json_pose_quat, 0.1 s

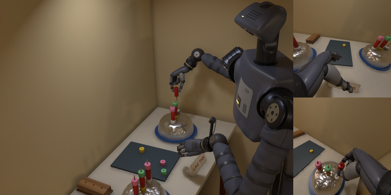R 274 -575 1046, 16 37 -91, 92 -40 0, 9, tips 15 30 125, 15 63 126, 7 44 68, -10 41 61, -22 40 55. L 271 -198 926, -15 -65 -75, -98 22 0, 96, tips 15 12 123, 21 -106 124, 4 -106 125, -13 -107 122, -28 -104 102. Camera 559 1065 1907, -6 -88 -48, -99 11 -7
{"right": {"position": [0.274, -0.575, 1.046], "rotation": [0.115, -0.819, -0.534, -0.173], "gripper": 0.009, "thumb": [0.015, 0.030, 0.125], "index": [0.015, 0.063, 0.126], "middle": [0.007, 0.044, 0.068], "ring": [-0.010, 0.041, 0.061], "little": [-0.022, 0.040, 0.055]}, "left": {"position": [0.271, -0.198, 0.926], "rotation": [0.278, 0.585, -0.729, 0.222], "gripper": 0.096, "thumb": [0.015, 0.012, 0.123], "index": [0.021, -0.106, 0.124], "middle": [0.004, -0.106, 0.125], "ring": [-0.013, -0.107, 0.122], "little": [-0.028, -0.104, 0.102]}}

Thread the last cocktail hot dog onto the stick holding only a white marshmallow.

{"right": {"position": [0.272, -0.575, 1.016], "rotation": [0.116, -0.819, -0.534, -0.173], "gripper": 0.000, "thumb": [0.016, 0.035, 0.124], "index": [0.016, 0.058, 0.125], "middle": [0.006, 0.044, 0.068], "little": [-0.021, 0.040, 0.055]}}
